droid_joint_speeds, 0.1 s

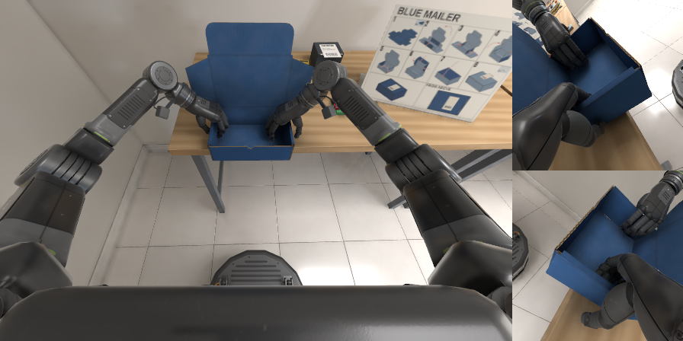R joints 63 26 -51 76 84 -85 -53, 525 -99 881, 1 -7 -100, -3 100 -7, 67, tips 15 6 125, 21 89 125, 4 88 125, -13 88 122, -26 87 110. L joints 65 34 -55 76 93 -79 -57, 531 143 884, 0 0 -100, -2 100 0, 4, tips 15 -41 122, 21 -59 124, 4 -60 124, -12 -62 120, -28 -60 110. Torso joints 278. Base. Head 0 55. Camera 89 1 1354, 53 0 -85, 0 -100 0

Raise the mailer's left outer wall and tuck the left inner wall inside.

[0.06, 0.15, 0.22, 0.32, 0.15, -0.06, 0.33, 0.26, 0.000, 0.000, 0.000, -0.001, -0.014, 0.001, 0.000, 0.000, 0.000, 0.000, 0.000, 0.000, 0.000, 0.000, 0.000, -0.01, 0.02, 0.00, 0.04, 0.00, 0.01, 0.02, 1.00, -0.010, 0.021, 0.011, 0.003, -0.010, 0.010, -0.001, -0.010, 0.000, 0.000, 0.000, 0.000, 0.007, 0.011, -0.007, 0.001, 0.000, 0.000, 0.00, 0.00, 0.00]
